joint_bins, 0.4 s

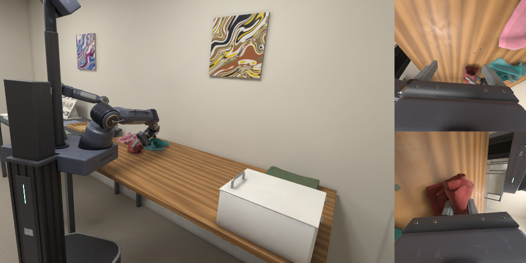R joints 19 90 40 39 -33 106 -49, 491 -139 40, -72 37 -59, -52 26 81, 26. L joints 24 66 51 77 -45 69 -83, 527 82 141, -19 -38 -91, 89 -45 0, 110. Torso joints 593. Base. Camera -897 -864 550, 96 18 -23, 21 -98 8

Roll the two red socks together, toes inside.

130 124 129 136 129 125 132 102 128 128 128 128 128 128 128 255 128 128 128 128
